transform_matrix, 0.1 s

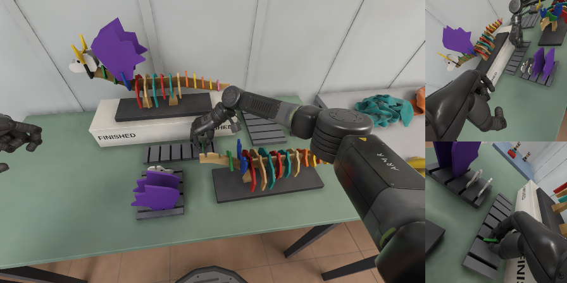R 555 -38 838, -1 5 -100, 1 100 5, 4, tips 15 37 125, 24 55 126, 6 56 126, -10 40 66, -21 39 60. L 356 329 1086, 0 0 -100, -82 57 0, 22, tips 17 -21 106, 17 -72 108, 6 -44 74, -10 -40 66, -21 -39 59. Base. Head -8 47. Camera 84 -9 1400, 65 -9 -75, -14 -99 1
right matrix: -1.000 0.008 -0.007 0.555 0.008 0.999 0.054 -0.038 0.007 0.054 -0.999 0.838; gripper: 0.004; thumb: 0.015 0.037 0.125; index: 0.024 0.055 0.126; middle: 0.006 0.056 0.126; ring: -0.010 0.040 0.066; little: -0.021 0.039 0.060
left matrix: -0.568 -0.823 0.000 0.356 -0.823 0.568 -0.001 0.329 0.001 -0.001 -1.000 1.086; gripper: 0.022; thumb: 0.017 -0.021 0.106; index: 0.017 -0.072 0.108; middle: 0.006 -0.044 0.074; ring: -0.010 -0.040 0.066; little: -0.021 -0.039 0.059
base: 0.000 0.000 0.000
head: -0.138 0.826

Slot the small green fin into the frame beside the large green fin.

right matrix: -1.000 0.008 -0.007 0.556 0.008 0.999 0.053 -0.038 0.007 0.053 -0.999 0.845; gripper: 0.000; thumb: 0.015 0.040 0.124; index: 0.024 0.051 0.126; middle: 0.006 0.052 0.126
left matrix: -0.568 -0.823 0.000 0.356 -0.823 0.568 -0.002 0.329 0.002 -0.001 -1.000 1.086; ring: -0.009 -0.040 0.065
head: -0.139 0.827
